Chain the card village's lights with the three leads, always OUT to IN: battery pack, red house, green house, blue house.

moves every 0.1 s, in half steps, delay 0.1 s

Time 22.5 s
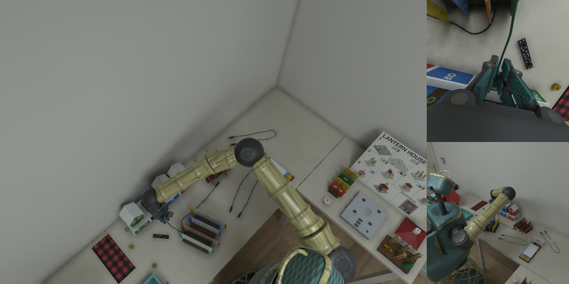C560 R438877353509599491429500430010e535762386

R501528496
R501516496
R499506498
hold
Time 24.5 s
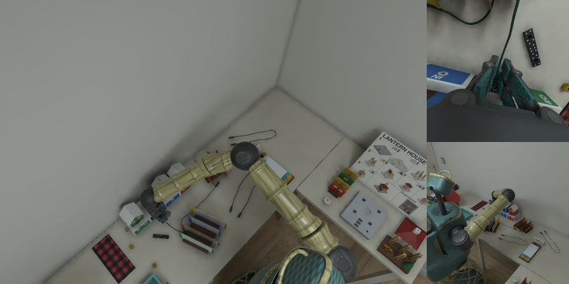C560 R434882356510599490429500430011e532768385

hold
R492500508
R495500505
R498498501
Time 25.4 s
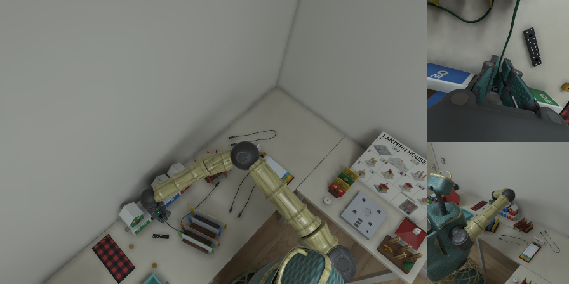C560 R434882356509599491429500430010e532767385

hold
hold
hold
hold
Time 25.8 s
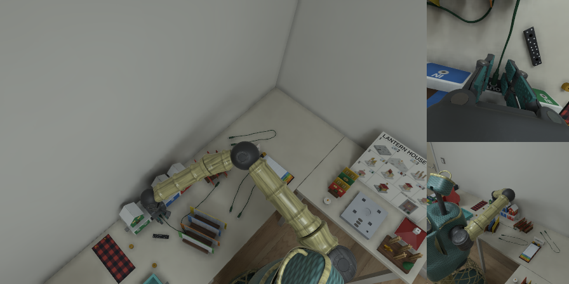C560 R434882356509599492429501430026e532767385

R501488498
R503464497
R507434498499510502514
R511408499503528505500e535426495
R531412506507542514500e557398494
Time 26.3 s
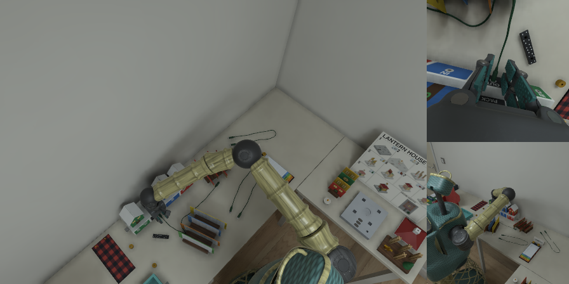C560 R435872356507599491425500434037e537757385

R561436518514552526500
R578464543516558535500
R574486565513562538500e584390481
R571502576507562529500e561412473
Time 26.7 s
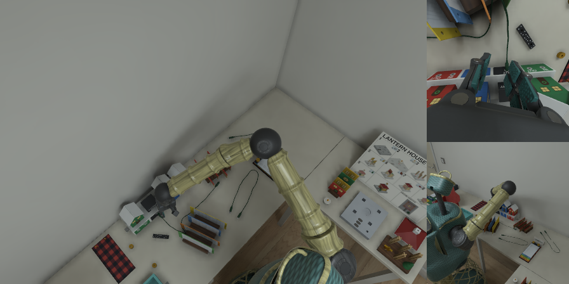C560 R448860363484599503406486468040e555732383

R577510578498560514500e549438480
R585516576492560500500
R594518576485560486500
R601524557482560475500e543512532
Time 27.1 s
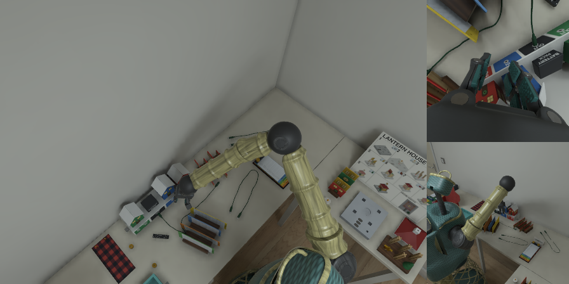C560 R465862379479597510403478513040e566724383

R606530528481558470500e526506517
R601536510486554474500
R585544514494546484500
R561548520500532492500
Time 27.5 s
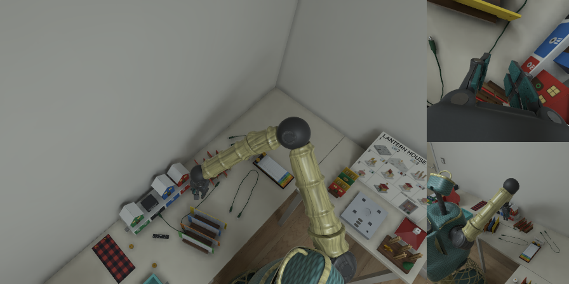C560 R487869386499600503416498554040e572725386

R531544516
R509530506e481512501
R502516501501500498500
R500504500
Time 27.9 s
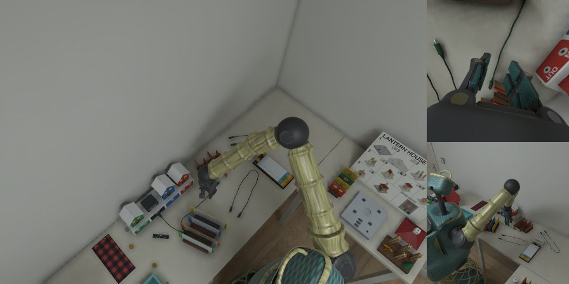C560 R493877389502600503422500562040e569727386

hold
R500500500
hold
hold
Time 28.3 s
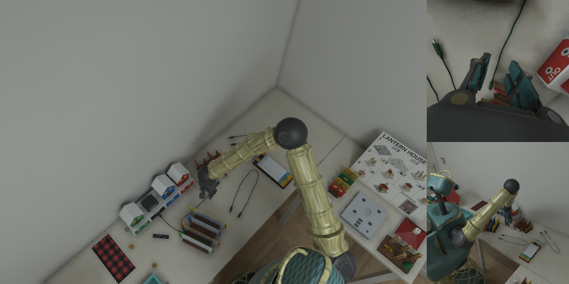C560 R494878389502600503422500562040e569727386

hold
R504516507498500501488
R509532513497498503500
R511540515497498503500
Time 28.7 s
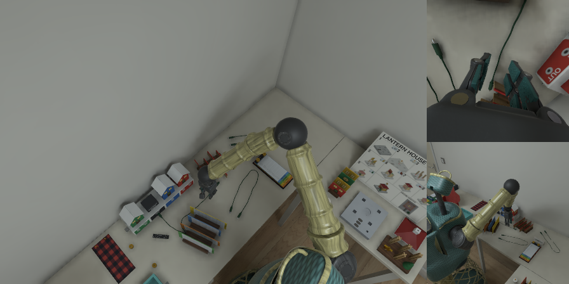C560 R494880390502600502422500562028e570730389

R509540513497498503500
R504532507498498501500
R502524501e489514503
R500512500
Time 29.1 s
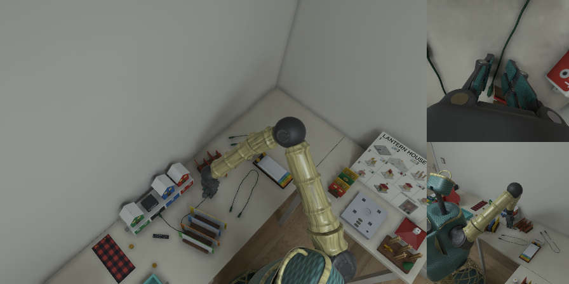C560 R496888393500600500421500561028e569735392

hold
hold
R501502498500500500494
hold
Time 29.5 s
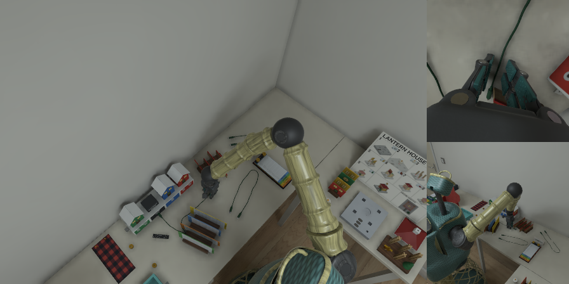C560 R496889393500600500421500561028e568735392

R501504498
hold
R500502500500500500490
R500502500500500500490
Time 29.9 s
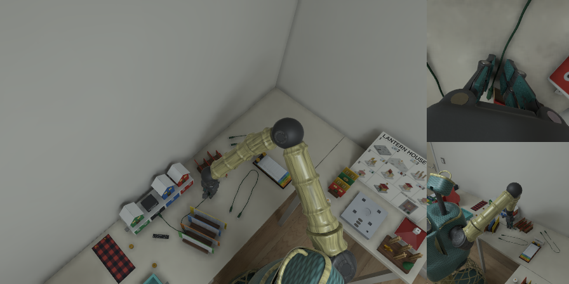C560 R496889393500600500421500561018e568735392

R498502499498500499488
hold
hold
hold
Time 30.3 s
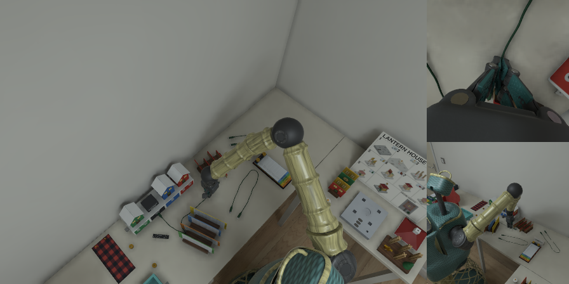C560 R496889393500600500421501561003e569736392

hold
hold
R503500482
R507498465
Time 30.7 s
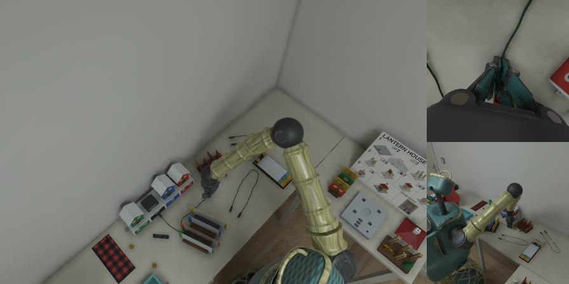C560 R496889391500600500421500561003e568735392

R508498454
R508496454
R507498458e480478474
R507498467500500500527e481482478
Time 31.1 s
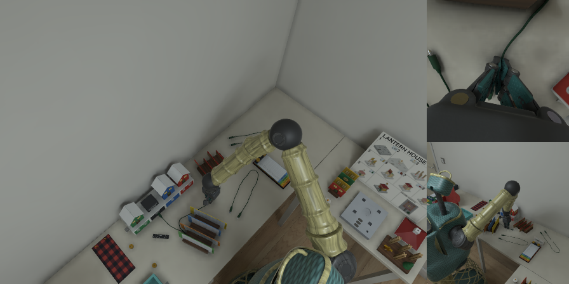C560 R498889382500600500421500561003e564731387

R503500482
R502502494
hold
R500498500500500500510
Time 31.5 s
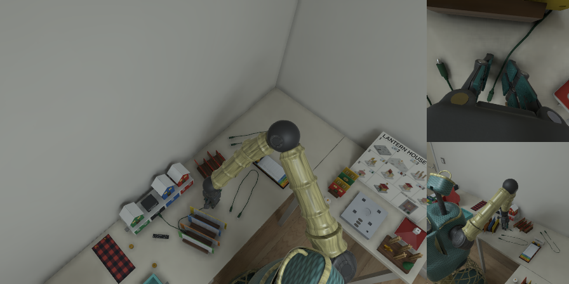C560 R498889379500600500421500561030e563729385

R500482500
R501464502
R511460513502498499500
R519466523502496499500
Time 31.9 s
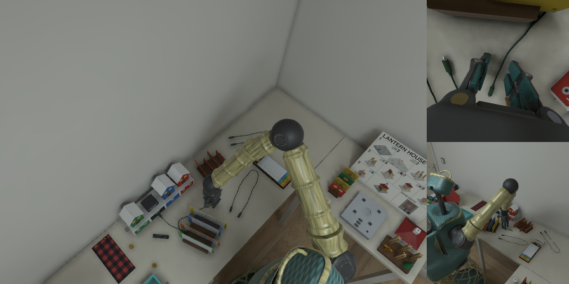C560 R499883381500600501420500560040e567726385

R521478524503496497500
R519490522503496497500e515490498
R511496515
R503496505
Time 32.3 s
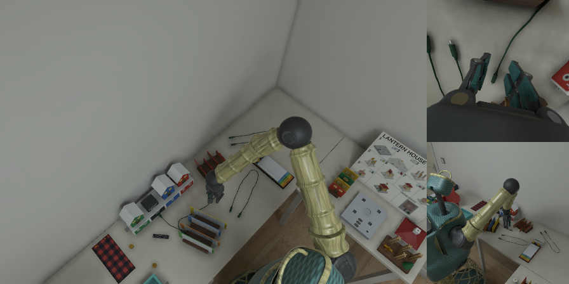C560 R503880385502600503419500558040e572724385

R501498502
hold
hold
hold
R502514507500502500490
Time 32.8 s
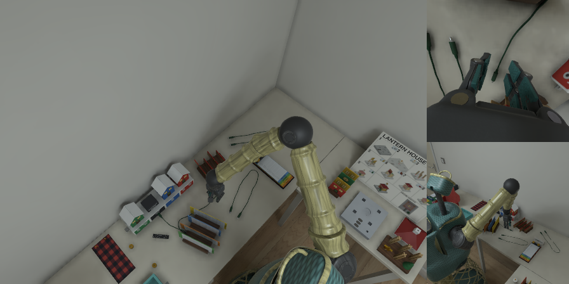C560 R503879386502600503419500558040e572724386

R506530516500506500500
R506536518500506500500
R507532514500504500500
R506524508
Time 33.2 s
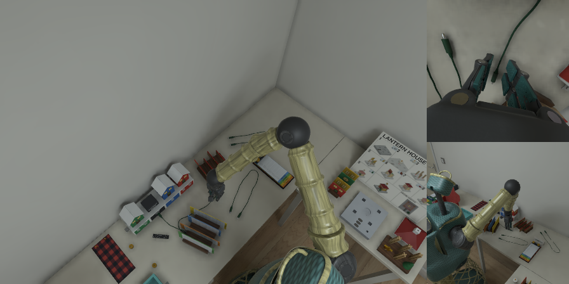C560 R504886389502600502421500561030e570729388

R505518505e484506498
Re487502495
R500504500
hold
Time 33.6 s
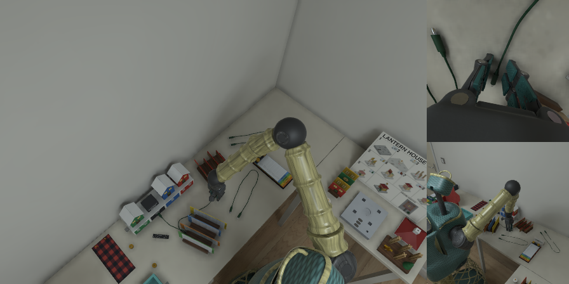C560 R505889390502600503421500561030e569729388

R500502500500500500496
R500504500
R500504500501500498473
hold
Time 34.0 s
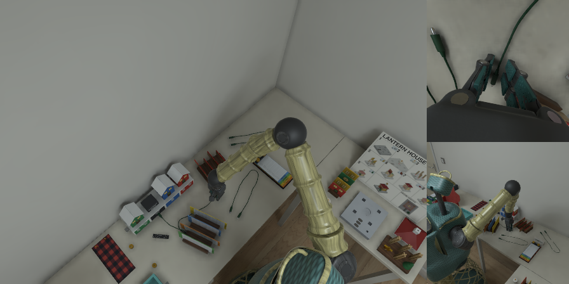C560 R505889390502600502421500561023e569730388

hold
hold
hold
hold
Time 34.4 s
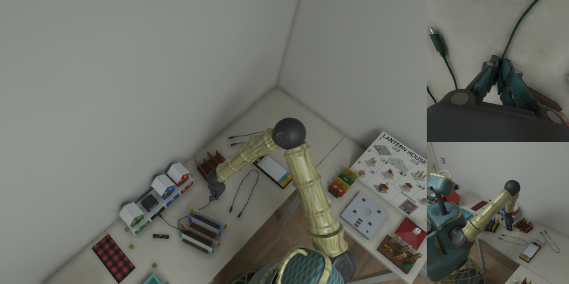C560 R505889390502600503421500561011e568729388

R499478498
R491456496500494500500
R473456493500472500500
R456474488500450500500
R451490489500440500500e498522516
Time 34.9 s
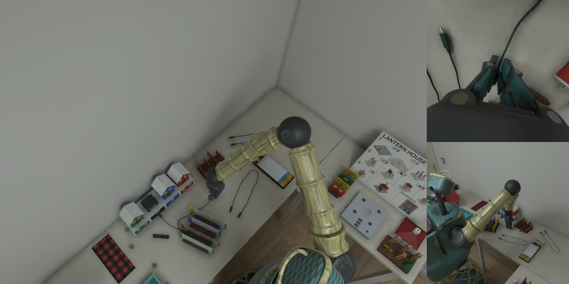C560 R501881389502600503413500549011e573729389

R453494490500438500500e494524515
R458496487500438500500e497528520
R460496487499438502500e499530520
R460498487499436502500
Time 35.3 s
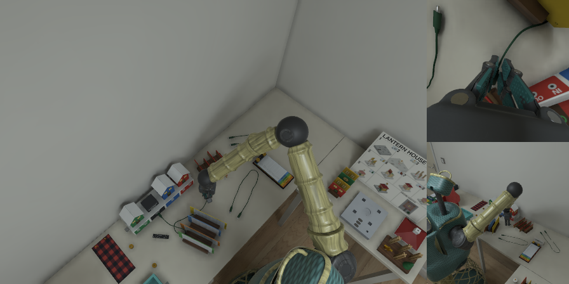C560 R491880386501600504400501505011e572735393

R457496489499436502500
R457496489500438500500
R456496488500438500500e488530513
R450498487500438500500e481530509
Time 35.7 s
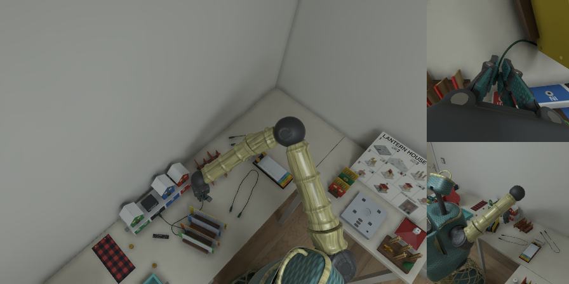C560 R482880384499600503409501458011e570742397

R445498488499442502500e477534508
R455508499499464502500e478532507
R471516509e480526505
R483514508
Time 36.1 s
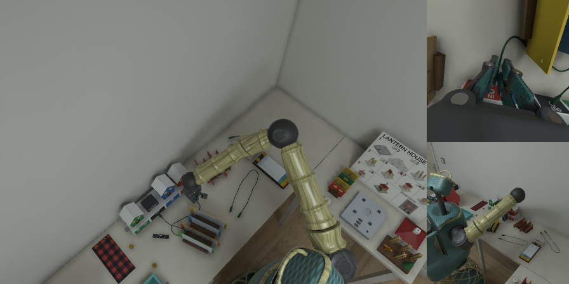C560 R472880382498600502429500430011e566749399

R493506504502500501500
hold
R500500500
hold
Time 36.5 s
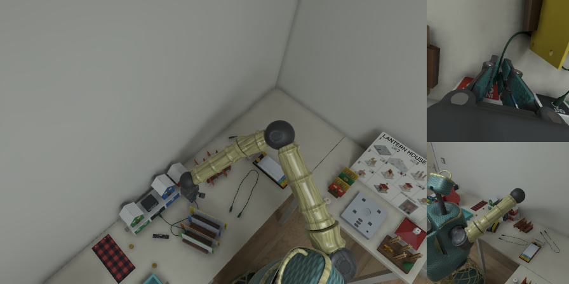C560 R470882383498600503429501430011e565749398

R500500500
hold
hold
R497500505
R491502512498500501500
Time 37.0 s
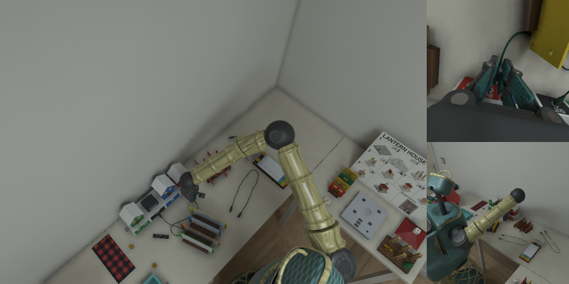C560 R470882384498600503429501430011e565750399

R491502510
R494500509
R494498507
R492500506
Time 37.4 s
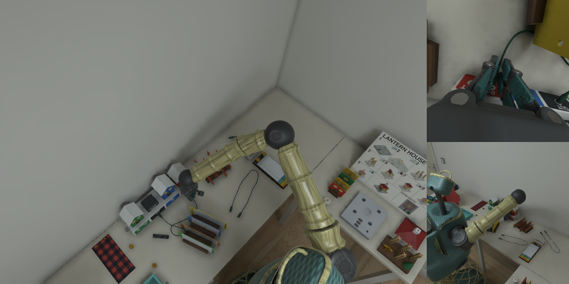C560 R468882386497600502429499430011e565752400

R492500506
R492500506
R489500510
R486500513
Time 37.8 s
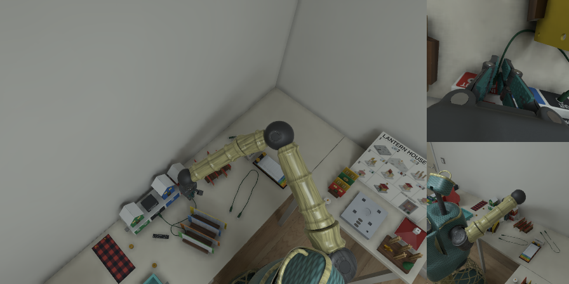C560 R467882387498600501429499430011e564753400

R483500518
R480500520
R483502516503500503500
R486502513
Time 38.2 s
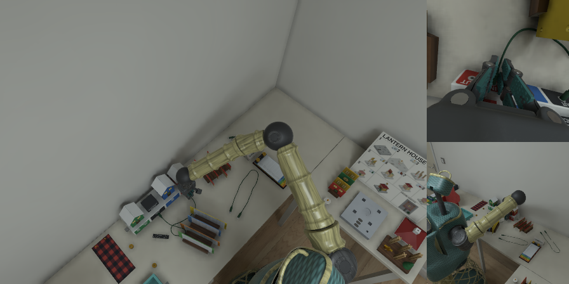C560 R466882388499600501429500430011e564754400

R492500508
R495498505
R498498501
R498498499
